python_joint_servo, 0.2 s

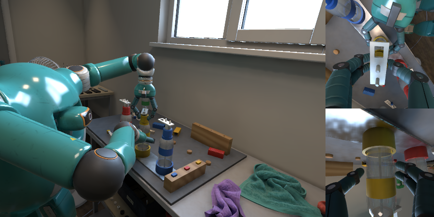R joints 85 33 -83 116 -143 31 135, 355 187 98, 16 83 -53, -98 19 0, 64, tips 0 -41 145, 12 40 146, -12 40 146. L joints 96 75 -62 127 -73 95 -103, 355 195 209, 3 1 -100, -100 -4 -3, 27, tips 0 22 145, 12 -21 146, -12 -23 147. Torso joints 474. Base. Camera 469 -603 510, -4 95 -31, 99 7 8
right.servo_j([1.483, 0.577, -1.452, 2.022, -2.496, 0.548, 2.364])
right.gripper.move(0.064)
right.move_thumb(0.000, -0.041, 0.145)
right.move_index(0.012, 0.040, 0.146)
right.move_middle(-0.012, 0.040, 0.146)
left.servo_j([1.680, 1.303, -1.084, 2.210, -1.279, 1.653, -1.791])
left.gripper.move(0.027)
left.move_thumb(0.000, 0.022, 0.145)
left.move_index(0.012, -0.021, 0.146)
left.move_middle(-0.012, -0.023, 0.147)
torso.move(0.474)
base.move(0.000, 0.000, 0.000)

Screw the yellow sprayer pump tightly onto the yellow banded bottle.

right.servo_j([1.485, 0.578, -1.451, 2.024, -2.497, 0.551, 2.365])
right.move_thumb(0.000, -0.041, 0.146)
left.servo_j([1.719, 1.304, -1.124, 2.206, -1.269, 1.647, -1.283])
left.gripper.move(0.012)
left.move_thumb(0.000, -0.008, 0.131)
left.move_index(0.012, 0.002, 0.138)
left.move_middle(-0.012, 0.004, 0.136)
